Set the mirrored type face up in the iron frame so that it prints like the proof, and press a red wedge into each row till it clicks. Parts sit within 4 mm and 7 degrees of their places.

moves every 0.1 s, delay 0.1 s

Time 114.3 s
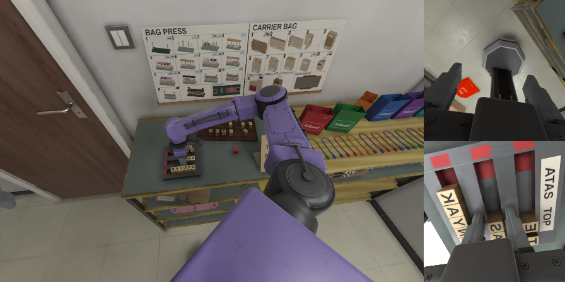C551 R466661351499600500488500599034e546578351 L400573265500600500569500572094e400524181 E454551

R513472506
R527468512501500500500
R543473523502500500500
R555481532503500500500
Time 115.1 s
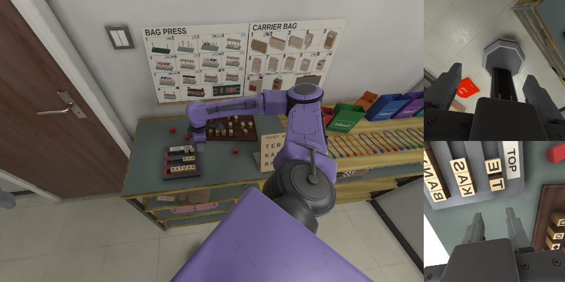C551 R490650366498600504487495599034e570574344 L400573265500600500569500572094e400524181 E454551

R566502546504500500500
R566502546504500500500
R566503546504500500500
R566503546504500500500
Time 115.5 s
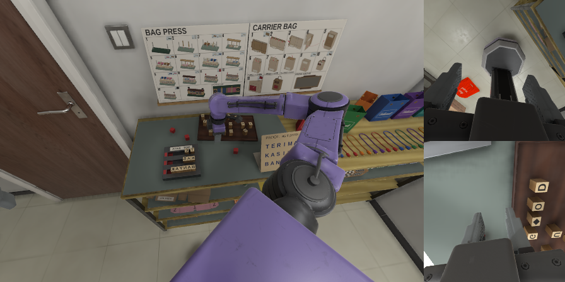C551 R510651380498600508486491599034e582575336 L400573265500600500569500572094e400524181 E454551

R566503546504500500500
R566503546504500500500
R566504546504499500500
R565505545504499500500
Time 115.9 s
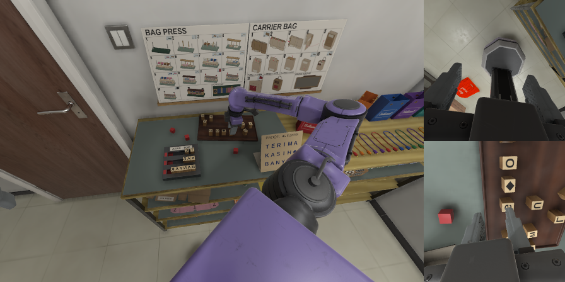C551 R530652394497599512486488598034e589577330 L400573265500600500569500572094e400524181 E454551

R561507543504499500500
R554510539504500500500
R545512532504500500500
R535512525
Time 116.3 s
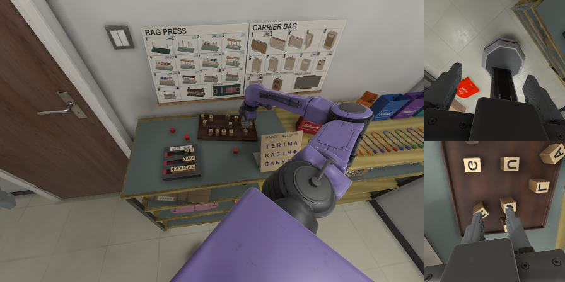C551 R547654406497599515486484598034e591577329 L400573265500600500569500572094e400524181 E454551

R522508516
R512505509
hold
hold
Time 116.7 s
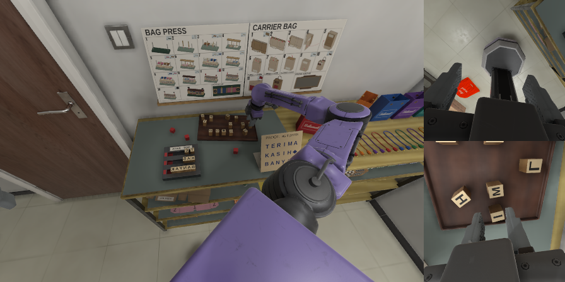C551 R552657410497599517485483597034e590577329 L400573265500600500569500572094e400524181 E454551

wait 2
R500504501
R500509502
R500514503500499500500
R500517503
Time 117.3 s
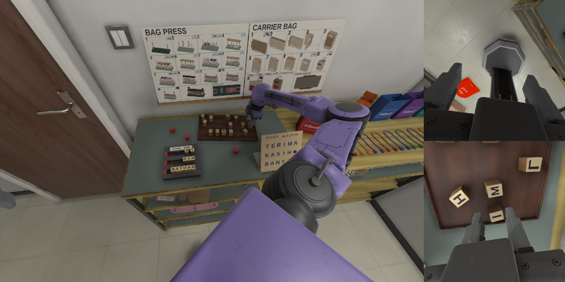C551 R553658411497598517486483597034e589577330 L400573265500600500569500572094e400524181 E454551

R500516503
R500514502
hold
R500505501
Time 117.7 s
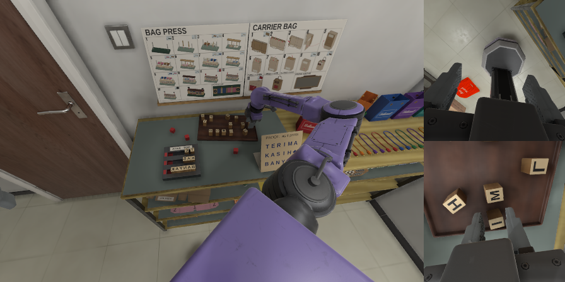C551 R553663411497599517485483597034e587577332 L400573265500600500569500572094e400524181 E454551

hold
hold
hold
R500500500500500500466
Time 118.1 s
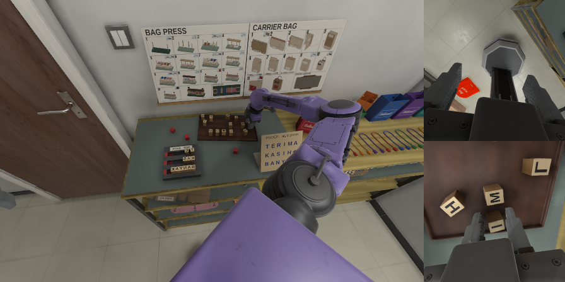C551 R553664412497598517485483597034e587577332 L400573265500600500569500572094e400524181 E454551

hold
hold
hold
R500499500
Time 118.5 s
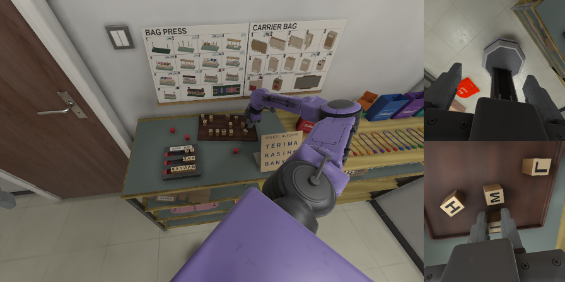C551 R553664412497598517485483597021e587577332 L400573265500600500569500572094e400524181 E454551

R500491500
R499481499
R494470495
R486465489
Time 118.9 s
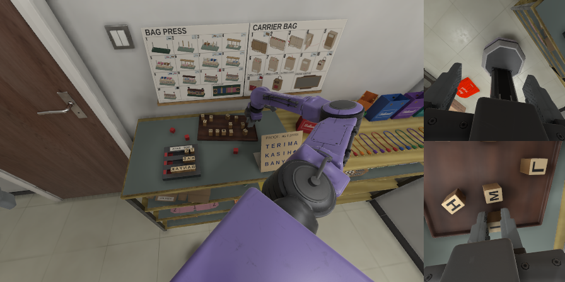C551 R552660411497598517485483597021e589577331 L400573265500600500569500572094e400524181 E454551

R471468479499500499500e508496494
R457474469498501499500
R445483462497501499500
R438489458496501499500
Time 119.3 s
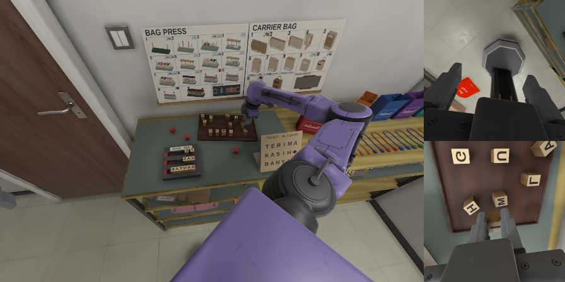C551 R542651404498599516485484598021e590576329 L400573265500600500569500572094e400524181 E454551

R435493457496500500500
R434495457495500500500
R434496457496500500500
R434497457496501500500
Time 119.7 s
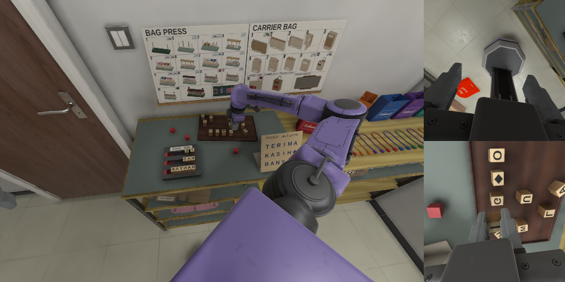C551 R522649392498599512486488598021e586576333 L400573265500600500569500572094e400524181 E454551

R434497456496501500500
R434497456496501500500
R435497456496500500500
R435498456496500499500e459497525
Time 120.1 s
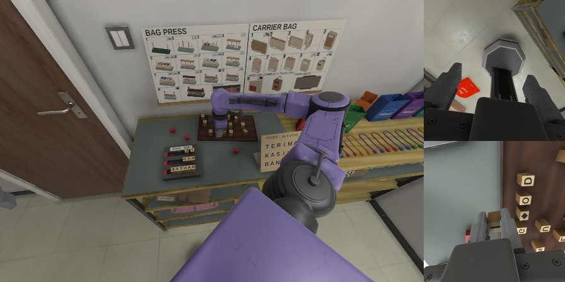C551 R503648379499600508487492599021e577574340 L400573265500600500569500572094e400524181 E454551

R435498456496500500500e454497525
R435499457496500500500e450498523
R434499456496501500500e447498521
R436502457496501500500
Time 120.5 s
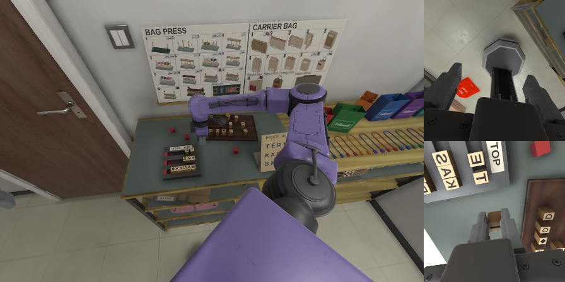C551 R483648366500600504487496599021e563573347 L400572265500600500569500572094e400524181 E454551

R440505459
R447510464497500500500
R457513470498500500500
R468514476498500500500
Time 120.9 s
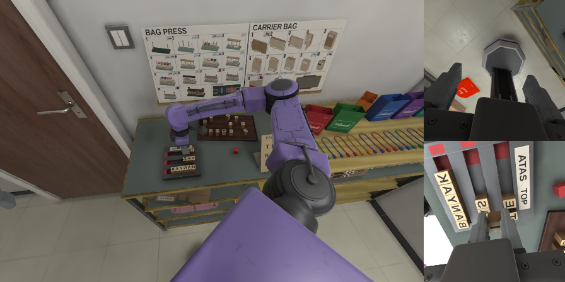C551 R466650355500600501487499599021e547573351 L400573265500600500569500572094e400524181 E454551

R480511484
hold
hold
hold
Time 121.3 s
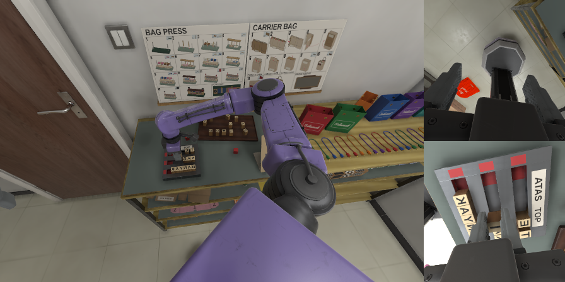C551 R461653351500600500487500599021e541573351 L400573265500600500569500572094e400524181 E454551

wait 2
R499504500e501506500 Le500500499
R499509500500500501500
R499514500
R500516500
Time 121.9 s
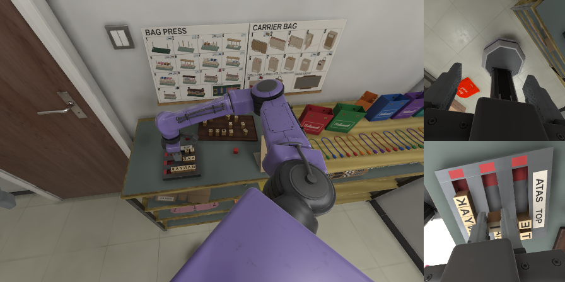C551 R461654351500600500487500599021e541575351 L400573265500600500569500572094e400524181 E454551

R500515500
R500514500
R500512500
R500510500
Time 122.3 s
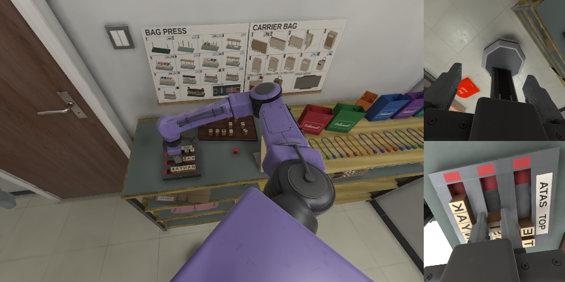C551 R461659351499600500487500599021e540577351 L400573265500600500569500572094e400524181 E454551

R502508500
R503506500
R503504500
R503503500
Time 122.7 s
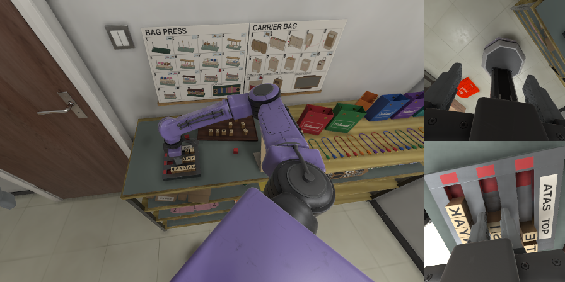C551 R461661351499600500487500599021e541577351 L400573265500600500569500572094e400524181 E454551

hold
R501501500
hold
hold
R501501500500500500510
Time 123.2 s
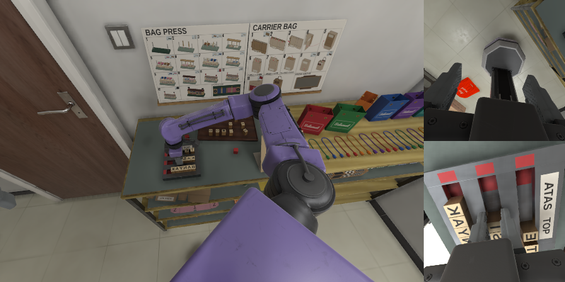C551 R462662351499600500487500599021e541577351 L400573265500600500569500572094e400524181 E454551

hold
hold
hold
R500494500
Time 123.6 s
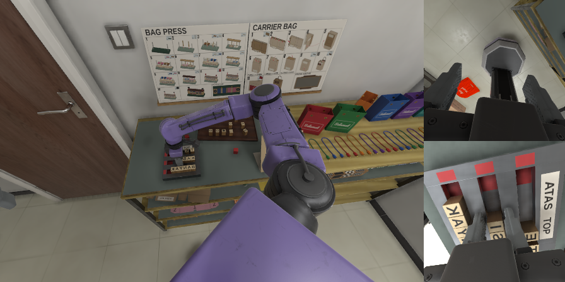C551 R462662351499600500487500599031e541577351 L400573265500600500569500572094e400524181 E454551

R500485500
R507475503500499500500
R520469507499497500500
R537471516499495500500e541491495
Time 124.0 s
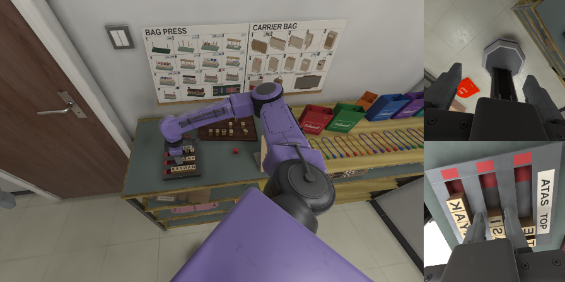C551 R463656352499600500487500599031e544575351 L400573265500600500569500572094e400524181 E454551

R553478525499492499500e555495491
R563487533500491499500e560501486
R568494538500490499500
R570499540500490499500
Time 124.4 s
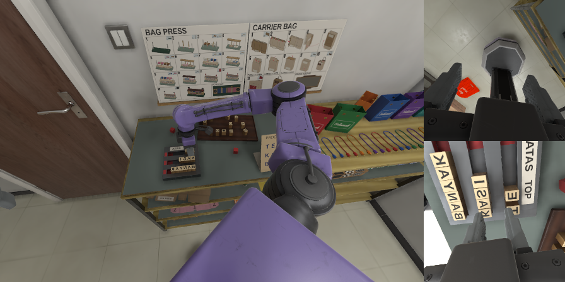C551 R480651360499600500478500598031e560574348 L400572265500600500569500572094e400524181 E454551

R570502541500489499500
R570503541500489500500
R570504541500489500500
R570505541500490500500
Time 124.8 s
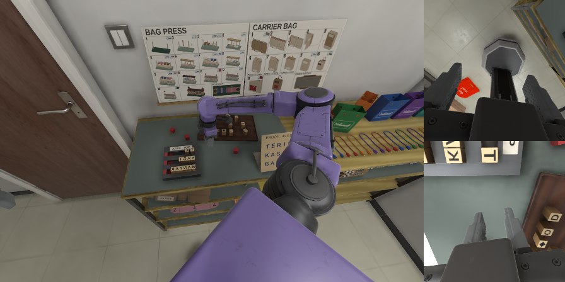C551 R501651372499600499467500595031e576575341 L400572265500600500569500572094e400524181 E454551

R571505542501490499500
R570505542501490499500
R570506542501490499500
R567507539500490499500
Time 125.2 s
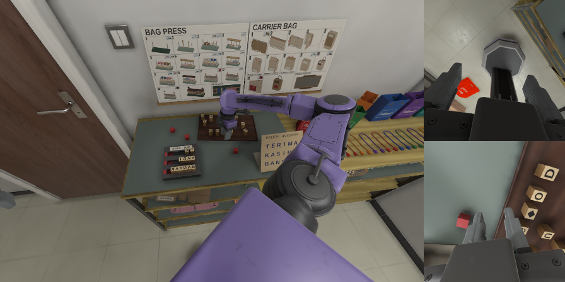C551 R522653385499600500458500591031e585576334 L400572265500600500569500572094e400524181 E454551

R562509536500490500500
R554510531500492500500
R544511526501493500500
R532509519
